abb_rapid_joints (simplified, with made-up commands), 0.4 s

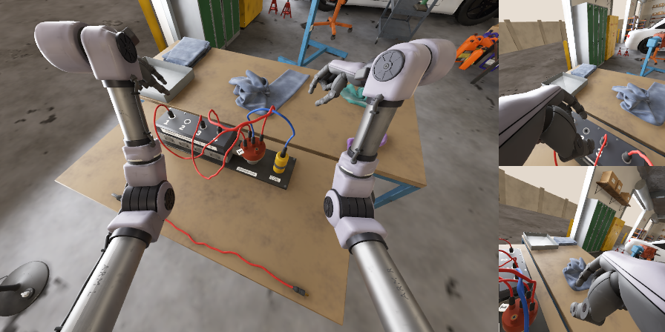R joints 61 4 94 30 -105 11, 659 -201 383, 13 37 -92, 96 20 21, 16, tips 15 25 124, 22 68 125, 5 44 74, -11 40 66, -27 37 59. L joints 66 3 82 5 -103 41, 700 262 386, 23 -43 -87, -87 -50 2, 21, tips 15 -21 124, 23 -71 125, 5 -44 74, -11 -40 66, -27 -38 59. Torso joints 399. Base. Head 0 59. Camera 228 -1 697, 52 0 -86, 0 -100 0
T_ROB_R: MoveAbsJ [60.6,4.3,94.1,29.7,-104.9,11.5], v10, fine, tool0;
T_ROB_R: g_MoveTo 15.9;
T_ROB_R: Set_thumb [14.6,24.9,124.3];
T_ROB_R: Set_index [22.4,68.1,125.5];
T_ROB_R: Set_middle [5.0,43.5,74.2];
T_ROB_R: Set_ring [-11.3,39.7,65.9];
T_ROB_R: Set_little [-27.0,37.2,59.5];
T_ROB_L: MoveAbsJ [65.6,3.0,82.2,5.4,-103.3,41.3], v10, fine, tool0;
T_ROB_L: g_MoveTo 21.1;
T_ROB_L: Set_thumb [15.0,-21.4,124.1];
T_ROB_L: Set_index [22.7,-71.2,125.3];
T_ROB_L: Set_middle [5.0,-43.7,74.3];
T_ROB_L: Set_ring [-11.3,-40.4,65.8];
T_ROB_L: Set_little [-27.1,-37.8,59.4];
Set_torso [399.5];
Set_base [0.0,0.0,0.0];
Set_head [-0.1,59.1];

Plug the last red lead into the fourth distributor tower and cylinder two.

T_ROB_R: MoveAbsJ [60.5,4.2,94.2,29.6,-104.9,11.5], v200, fine, tool0;
T_ROB_R: g_MoveTo 16.0;
T_ROB_R: Set_thumb [14.2,24.5,124.5];
T_ROB_R: Set_index [22.5,67.5,125.6];
T_ROB_R: Set_middle [5.0,43.6,73.6];
T_ROB_R: Set_ring [-11.3,39.7,66.0];
T_ROB_R: Set_little [-27.2,37.2,59.6];
T_ROB_L: MoveAbsJ [65.6,3.1,82.2,5.6,-103.3,41.3], v80, fine, tool0;
T_ROB_L: g_MoveTo 20.8;
T_ROB_L: Set_thumb [14.9,-21.5,124.0];
T_ROB_L: Set_index [22.8,-71.0,125.2];
T_ROB_L: Set_middle [5.0,-43.7,74.2];
T_ROB_L: Set_ring [-11.6,-40.4,65.2];
T_ROB_L: Set_little [-27.4,-37.7,59.5];
Set_base [-41.4,71.0,-4.3];
